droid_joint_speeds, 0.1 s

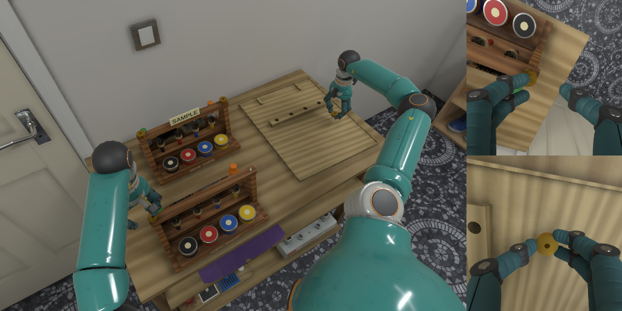R joints 132 125 -120 68 -77 84 -12, 293 -737 56, -4 0 -100, -94 35 4, 17, tips 0 -16 145, 12 18 146, -12 19 146. L joints 138 41 -82 65 -69 100 136, 575 39 223, -1 0 -100, 16 99 0, 36, tips 0 27 145, 12 -26 147, -12 -26 147. Torso joints 364. Base. Camera 198 233 924, 31 -53 -79, -87 -49 -1

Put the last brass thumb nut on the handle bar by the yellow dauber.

[-0.06, 0.01, 0.46, 0.73, -0.11, 0.23, -0.81, 0.98, 0.000, 0.000, 0.000, 0.000, 0.000, 0.000, 0.000, 0.000, 0.000, 0.06, -0.16, -0.05, -0.02, 0.04, -0.07, 0.70, 0.71, 0.000, 0.000, 0.000, 0.000, 0.000, 0.000, 0.000, 0.000, 0.000, 0.000, 0.000, 0.000, 0.00]
